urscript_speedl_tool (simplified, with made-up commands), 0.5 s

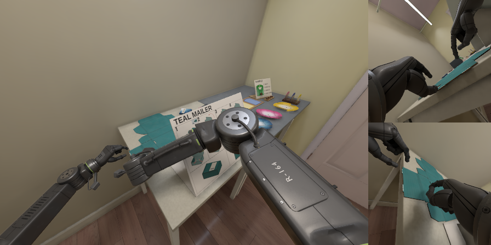R -155 453 362, -2 96 27, -8 -28 96, 0, tips 28 66 80, 24 93 102, 5 34 53, -8 32 49, -19 31 46. L -285 451 415, 54 52 66, -33 85 -40, 12, tips 12 -22 104, 13 -57 105, 5 -37 62, -8 -34 56, -18 -33 50. Base. Camera 1280, 0 56 83, 100 0 0

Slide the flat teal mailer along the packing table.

right: speedl(in_tool([0.000, 0.000, 0.000, 0.00, 0.00, 0.00]), a=5)
right: rq_move(255)
right: set_thumb([0.000, 0.000, 0.000])
right: set_index([0.000, 0.000, 0.000])
right: set_middle([0.000, 0.000, 0.000])
right: set_ring([0.000, 0.000, 0.000])
right: set_little([0.000, 0.000, 0.000])
left: speedl(in_tool([0.004, 0.020, 0.033, 0.01, 0.01, 0.00]), a=5)
left: rq_move(213)
left: set_thumb([0.000, 0.000, 0.000])
left: set_index([0.000, 0.000, 0.000])
left: set_middle([0.000, 0.000, 0.000])
left: set_ring([0.000, 0.000, 0.000])
left: set_little([0.000, 0.000, 0.000])
set_base([0.000, 0.000, 0.000])
